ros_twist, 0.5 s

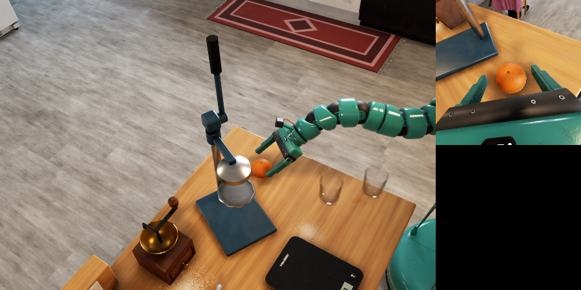R 813 -191 38, 79 8 -61, 9 -100 0, 94. Camera 1018 682 1142, -5 -66 -75, -98 17 -9

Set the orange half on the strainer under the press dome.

twist: {linear: {x: 0.002, y: -0.002, z: -0.024}, angular: {x: 0.01, y: -0.12, z: 0.00}}
gripper: {position: 0.094}
